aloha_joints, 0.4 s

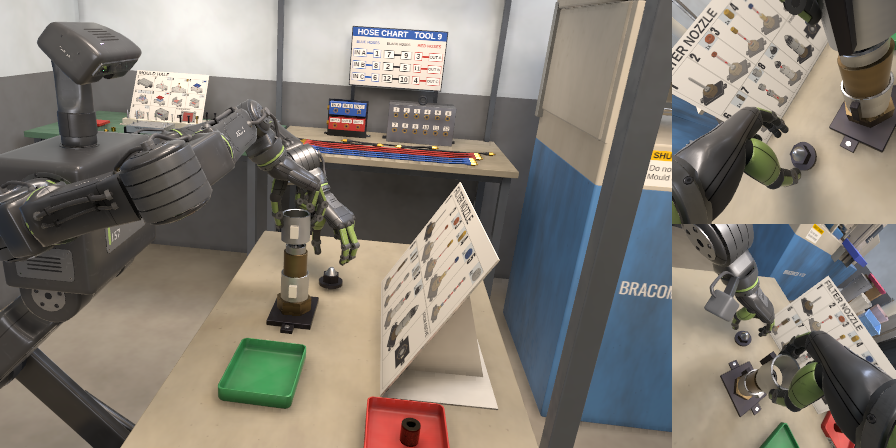R joints 113 22 -87 109 82 -74 61, 428 39 209, 0 0 -100, 86 52 0, 48, tips 14 15 124, 24 79 126, 5 78 125, -10 43 56, -22 42 51. L joints 107 56 -108 114 78 -50 34, 491 176 83, 0 -1 -100, -86 50 -1, 59, tips 15 -10 124, 24 -84 125, 6 -84 125, -10 -40 66, -21 -39 60. Torso joints 350. Base. Camera 581 -942 572, -7 94 -35, 99 10 6
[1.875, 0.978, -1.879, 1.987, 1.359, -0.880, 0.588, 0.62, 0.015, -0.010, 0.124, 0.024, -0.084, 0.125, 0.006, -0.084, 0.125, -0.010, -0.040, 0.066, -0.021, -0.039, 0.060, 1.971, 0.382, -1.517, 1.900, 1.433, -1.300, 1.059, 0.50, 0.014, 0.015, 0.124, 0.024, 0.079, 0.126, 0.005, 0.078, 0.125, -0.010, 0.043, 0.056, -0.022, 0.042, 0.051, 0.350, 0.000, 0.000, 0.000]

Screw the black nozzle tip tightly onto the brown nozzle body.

[1.796, 0.975, -1.900, 1.977, 1.268, -0.822, 0.618, 0.42, 0.016, -0.026, 0.123, 0.024, -0.074, 0.125, 0.006, -0.075, 0.124, -0.010, -0.040, 0.065, -0.021, -0.039, 0.058, 1.933, 0.381, -1.544, 1.923, 1.378, -1.277, 1.087, 0.35, 0.017, 0.056, 0.111, 0.022, 0.057, 0.121, 0.005, 0.057, 0.118, -0.010, 0.043, 0.056, -0.021, 0.042, 0.051, 0.350, 0.000, 0.000, 0.000]
